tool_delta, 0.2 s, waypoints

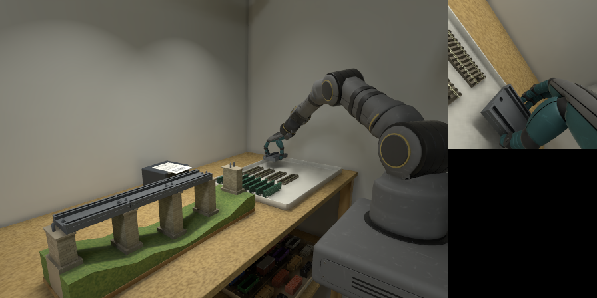R 211 289 1124, 6 98 18, -76 -7 65, 50, tips 13 8 104, 18 70 105, 4 71 105. Base. Camera 1181, 0 23 97, 100 1 0

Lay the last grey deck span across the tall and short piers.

R551489464500500500485t502528494i499481497m500489498 B500500500
